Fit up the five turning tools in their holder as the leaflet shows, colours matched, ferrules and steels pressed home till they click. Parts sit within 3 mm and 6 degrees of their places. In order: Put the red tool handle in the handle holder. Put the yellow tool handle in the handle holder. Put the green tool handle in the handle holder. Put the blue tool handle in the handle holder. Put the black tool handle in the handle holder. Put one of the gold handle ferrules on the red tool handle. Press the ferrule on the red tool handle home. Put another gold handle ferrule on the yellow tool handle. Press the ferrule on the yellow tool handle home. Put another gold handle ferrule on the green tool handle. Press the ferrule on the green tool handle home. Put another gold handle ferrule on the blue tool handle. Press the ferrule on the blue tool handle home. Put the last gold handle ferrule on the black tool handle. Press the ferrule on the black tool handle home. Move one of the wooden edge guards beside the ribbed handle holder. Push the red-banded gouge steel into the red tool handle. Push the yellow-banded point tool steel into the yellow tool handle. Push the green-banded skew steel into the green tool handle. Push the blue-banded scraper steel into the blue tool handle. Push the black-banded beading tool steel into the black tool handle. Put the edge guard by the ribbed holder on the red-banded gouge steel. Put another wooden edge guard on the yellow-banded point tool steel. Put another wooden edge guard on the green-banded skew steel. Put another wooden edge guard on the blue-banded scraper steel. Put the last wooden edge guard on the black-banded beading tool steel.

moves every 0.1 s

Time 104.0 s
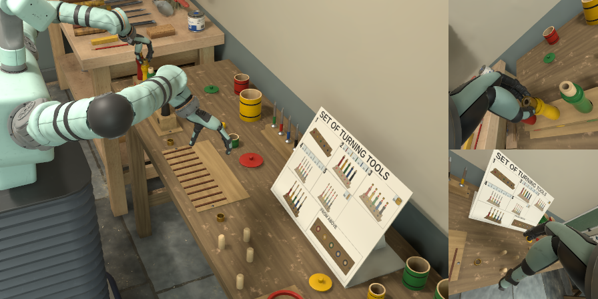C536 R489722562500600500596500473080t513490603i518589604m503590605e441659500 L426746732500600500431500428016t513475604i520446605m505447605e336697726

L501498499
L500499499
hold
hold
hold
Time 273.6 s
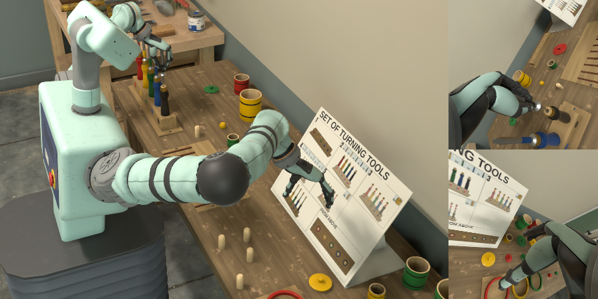C536 R546722510500600500596500472080t513490603i518589604m503590605e497659448 L447728684501600502400501496001t513468604i520453605m505454605e375733664

L498508498
L499507498
L500506499
hold
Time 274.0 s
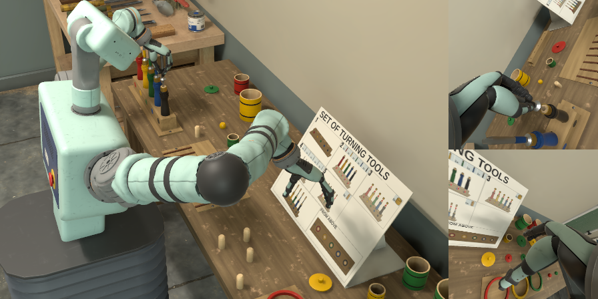C536 R546722510500600500596500472080t513490603i518589604m503590605e497659448 L447732684501600503400501496001t513468604i520453605m505454605e375737662

L499499499
hold
hold
L499504499501500500500e504508496
L499510499e505514493
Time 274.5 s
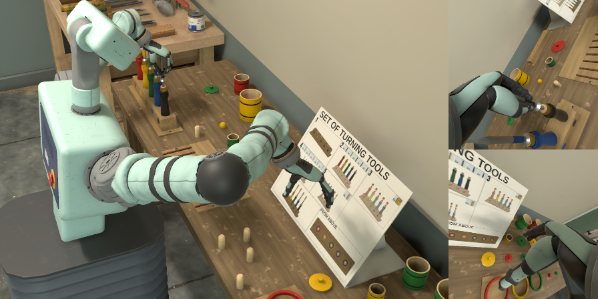C536 R546722510500600500596500472080t513490603i518589604m503590605e497659448 L447733684501600503400501496001t513468604i520453605m505454605e376739661

L500512499
L500511499
L499508499
L499505499
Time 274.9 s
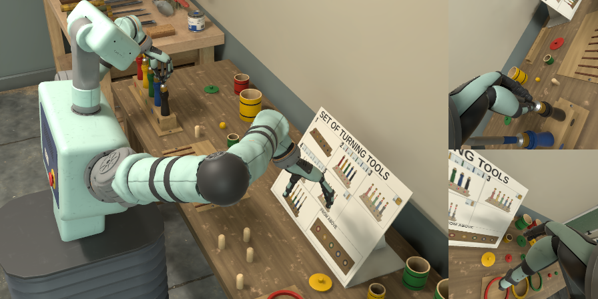C536 R546722510500600500596500472080t513490603i518589604m503590605e497659448 L447738684501600503400501496001t513468604i520454605m505454605e377743658

L499504499
L499506500
L499508501
L499510501
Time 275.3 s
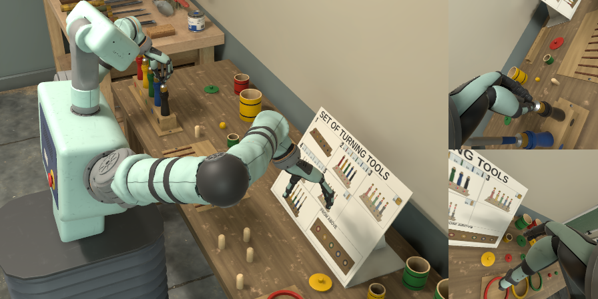C536 R546722509500600500596500472080t513490603i518589604m503590605e497659448 L447739683502600504400502496001t512468604i520454605m505455605e377744658

L499511500i499506498m500505498
L499512501
L499512502
hold
hold
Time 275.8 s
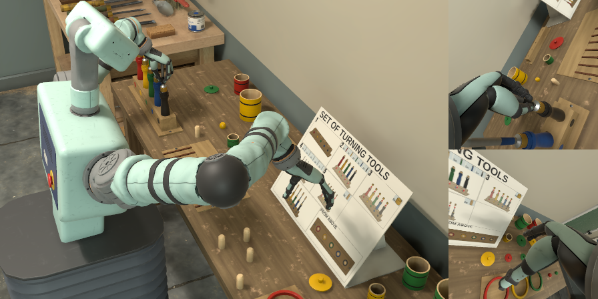C536 R546722509500600500596500472080t513490603i518589604m503590605e497659448 L447739683502600505400502496001t512468604i520455605m505455604e377745657

L498512504498500501500
L498513505497500501500t501491497i499504499m500503499
Lt500497499i500501499m500501499
L499513503t500501500i500499500m500499500
Lt500501500
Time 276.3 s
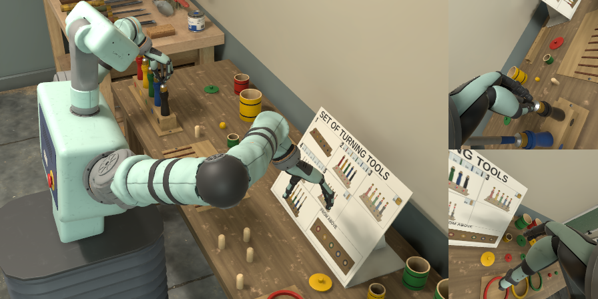C536 R546722509500600501596500472080t513490603i518589604m503590605e497659448 L447739684502600504400502496001t512469604i521454605m505455604e377744658

Lt500502500i500498500m500497501
Lt500502500i500497500m500497501
Lt500506500i500493500m500492501
Lt501509500i500490500m500488500
Lt501507500m500490500
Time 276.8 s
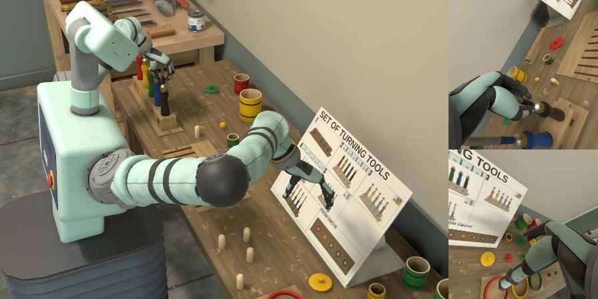C536 R546722509500600500596500472080t513490603i518589604m503590605e497659448 L447739684502600503400502496014t512475604i521447605m505448605e377744658

Lm500495500
Lm500499501
hold
L498510503
L498502503i499500500
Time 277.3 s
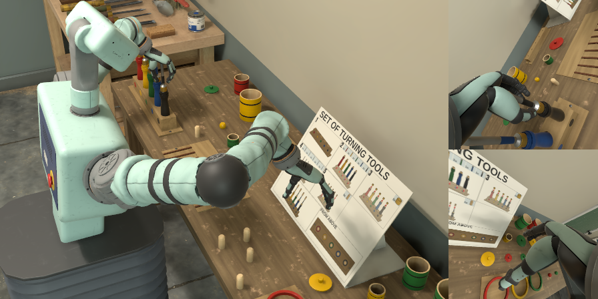C536 R546722509500600500596500472080t513490603i518589604m503590605e497659448 L447739684501600503400502497023t513479604i521442605m505442605e377744658

L499492502e500492506
L499481502e500485510
L499471500e498477513
L498468497e498474514
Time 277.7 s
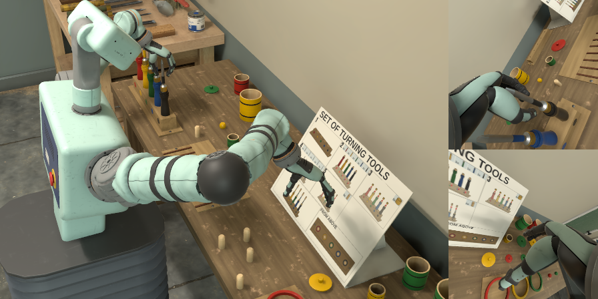C536 R546721510500600500596500472080t513490603i518589604m503590605e497659448 L447732685501600502400501496024t513479604i520442605m505442605e376738662

L499468497500499500500t500503500i500497501m500497500e499474513
L503469497500495500500t500504500i500496501m500496500e501473513
L508473495499491500500
L516489492499487500500i500498500
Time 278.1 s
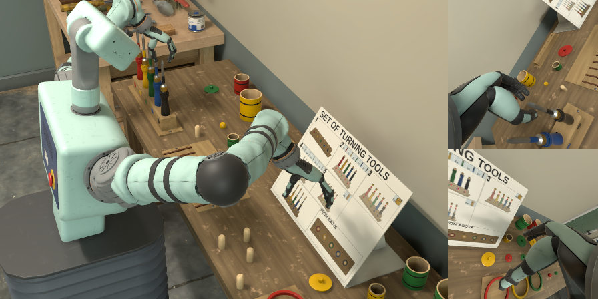C536 R546722510500600500596500472080t513490603i518589604m503590605e497659448 L449719683500600502401500489030t513482604i520439606m505439605e376726668

L523505489499484500500
L526519486499483499500e512508500
L527529485500484499500e514516498
L526535485500484499500e514519496
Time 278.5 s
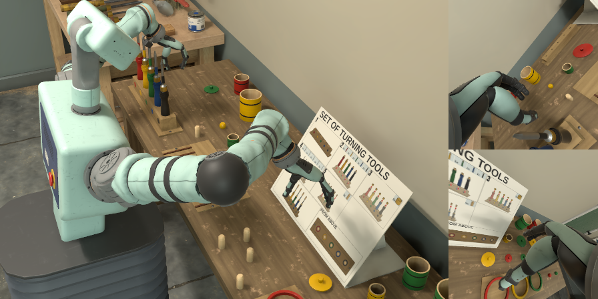C536 R546722510500600500596500472080t513490603i518589604m503590605e497659448 L460727678499600500406500465031t513483604i520438606m505438605e380727668

L524540486499485499500e514523494
L522542488499487499500e515527491
L519544489500488499500e514530487
L516545490500489499500e512531484
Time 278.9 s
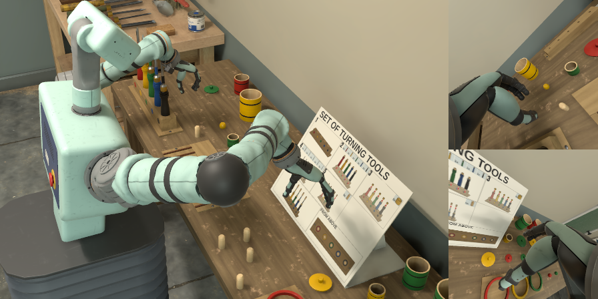C536 R546722510500600500596500472080t513490603i518589604m503590605e497659448 L470746673500600499416499446031t513483604i520438606m505438605e386737665

L513547492500491500500e509532481
L509546494500493500500e505530479
L506543495500494499500
L503535497500495499500
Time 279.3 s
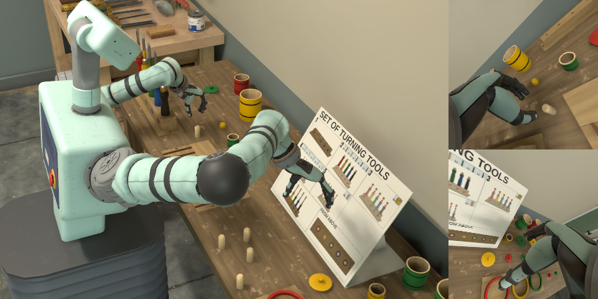C536 R546722510500600500596500472080t513490603i518589604m503590605e497659448 L475766671500600499423499436031t513483604i520438606m505438605e388749657

L500525498500497500500
L499513498
hold
hold
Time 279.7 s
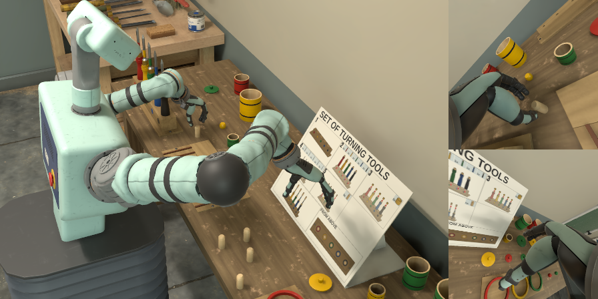C536 R546722510500600500596500472080t513490603i518589604m503590605e497659448 L475773671500600498425499434031t513483604i520438606m505438605e387752654

hold
L501507498501500500500
L501515497502500500500
L500517498
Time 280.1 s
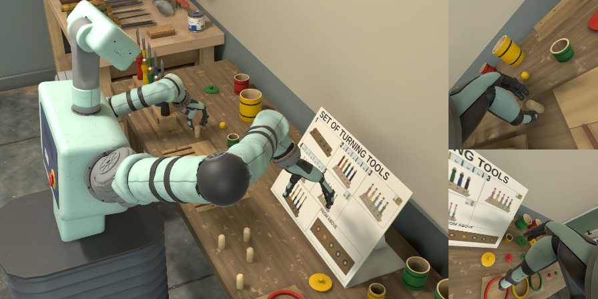C536 R546722510500600500596500472080t513490603i518589604m503590605e497659448 L476777670500600500425500434031t513483604i520438606m505438605e387754652

L500514499
L499508500
hold
hold
Lt500497500i500504500m500503500
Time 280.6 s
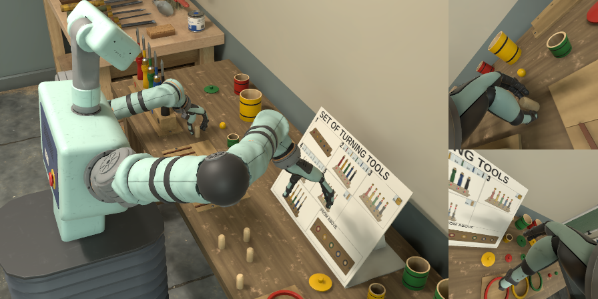C536 R546722510500600500596500472080t513490603i518589604m503590605e497659448 L476781670500600500425500434031t513483604i520438606m505438605e386755651

Lt500495500i500506500m500505500
Lt500495500m500505500
Lt500495500i500506500m500505500
Lt500496500i500506500m500505500
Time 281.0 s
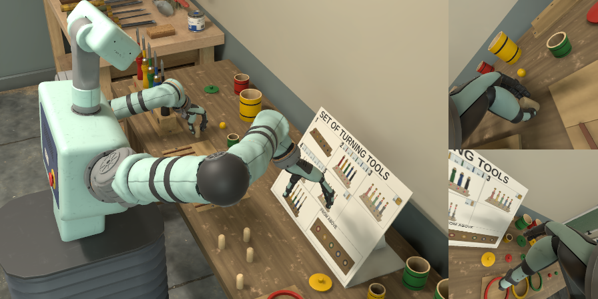C536 R546722510500600500596500472080t513490603i518589604m503590605e497659448 L476781670500600500425500434021t513478604i520444606m505444605e386755651

Lt500496500i500506500m500505500
Lt500496500i500506500m500506500
Lt500496500i500506500m500506500
Lt500501500i500502500m500506500
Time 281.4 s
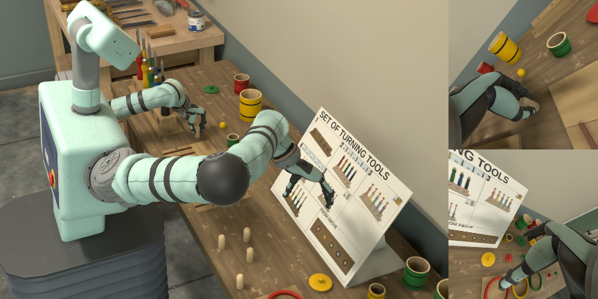C536 R546722510500600500596500472080t513490603i518589604m503590605e497659448 L476781670500600500425500434012t513475605i520451606m505450606e386755651

Lt500497499i500503499m500501499
Lt501491498i499504498m500502498
Lt501486496i499505498m500503497
hold
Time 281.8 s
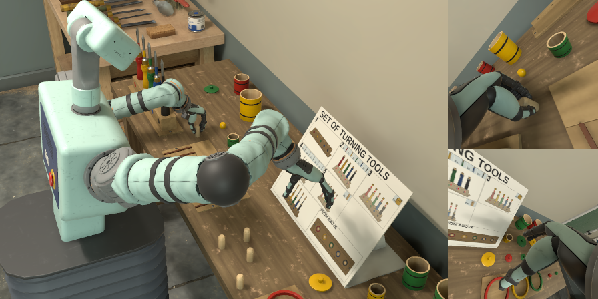C536 R546722510500600500596500472080t513490603i518589604m503590605e497659448 L476781670500600500425500434011t513474604i520451606m505450605e386755651

Li499506498m500505498
Li499507498
hold
hold
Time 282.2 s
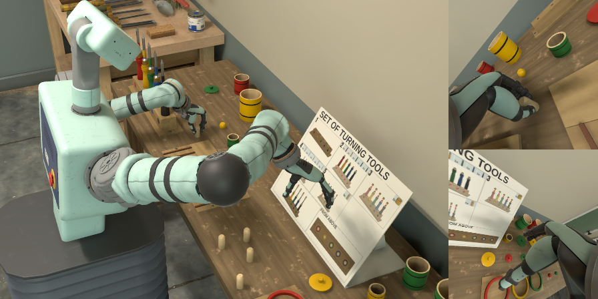C536 R546722510500600500596500472080t513490603i518589604m503590605e497659448 L476781670500600500425500434010t513473604i521451606m506450605e386755651

L499487500
L499474501500499500500
L498463504
L495456507500498500500
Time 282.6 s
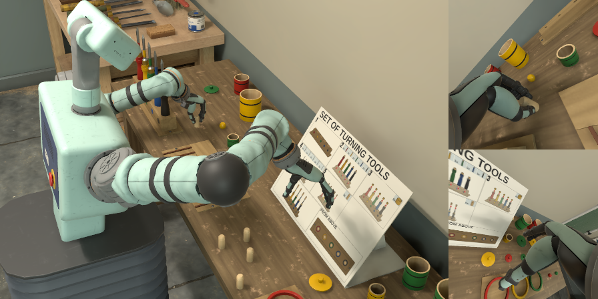C536 R546722510500600500596500472080t513490603i518589604m503590605e497659448 L475769672500600500426500433010t513474604i521451606m506450605e388752654

L494452509500498500500
L493451511500498500500
L492451513500498500500
L492452514500498500500e506470520
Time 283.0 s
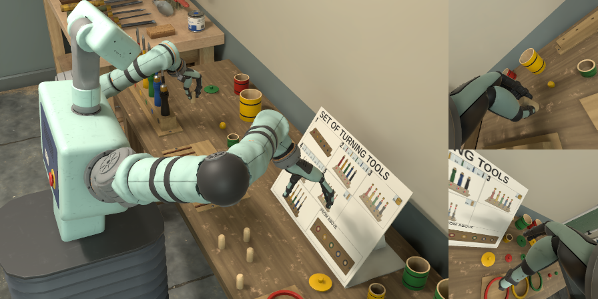C536 R546722510500600500596500472080t513490603i518589604m503590605e497659448 L472747677501600500428501431010t513473604i521451606m506450605e390741663

L492452515500497500500e505468519
L491452516500497501500e503463519
L491452516500498501500e501461517
L490453516500498500500e500463513
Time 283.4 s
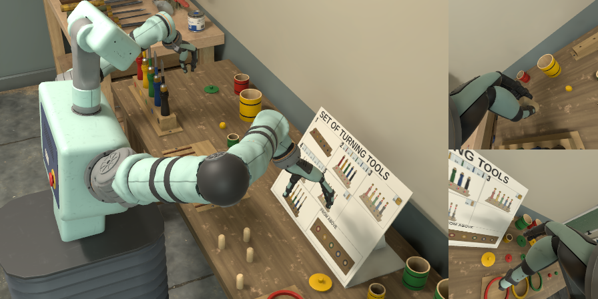C536 R546722510500600500596500472080t513490603i518589604m503590605e497659448 L469727684500600500431500428010t513473604i521451606m506450605e391726671

L490455517500497500500e499465510
L490458517500497500500e500468508
L492469514500497500500
L494481510500497500500
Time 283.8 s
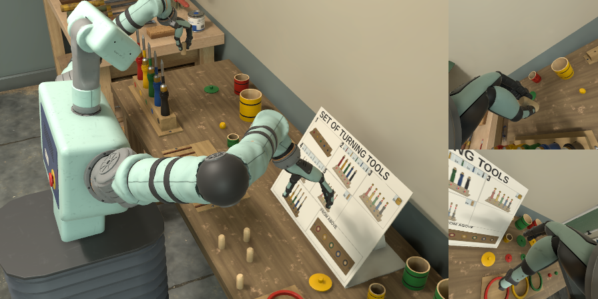C536 R546722510500600500596500472080t513490603i518589604m503590605e497659448 L465712691500600500434500425010t513473604i521451606m506450605e390712674

L496490505
hold
hold
hold
B499503500
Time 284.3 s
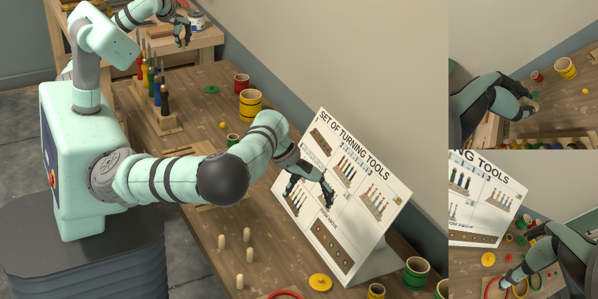C536 R546722510500600500596500472080t513490603i518589604m503590605e497659448 L465710692500600500435500424010t513473604i521451606m506450605e390710674

Lt502489497i498507497 B497511500
B494522500
B491533501
B489544501
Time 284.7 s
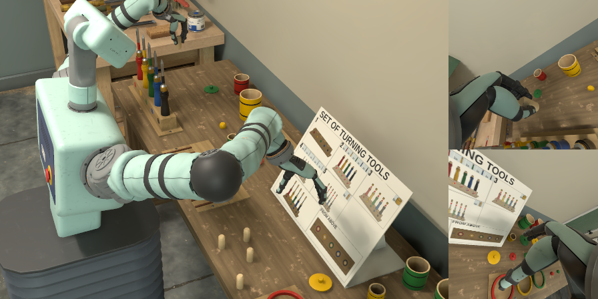C536 R541722516499600501596501472080t513490603i518589604m503590605e491659456 L460710698499600501435500424010t513474604i520451605m506450605e383710682

B487552501
B485557501
B484560501
B484561500
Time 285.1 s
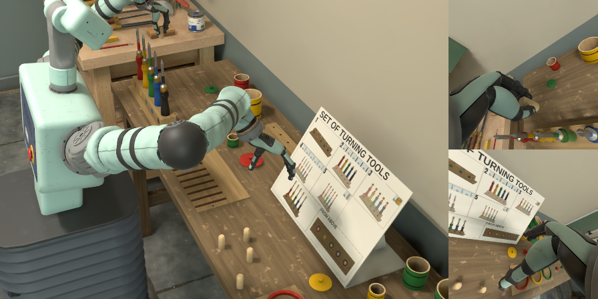C536 R525722538500600500596500473080t513490603i518589604m503590605e476659476 L443710720500600500435500424010t513474604i520451605m506450605e368710702

B485559501
B486555501
B487549501
B489541501
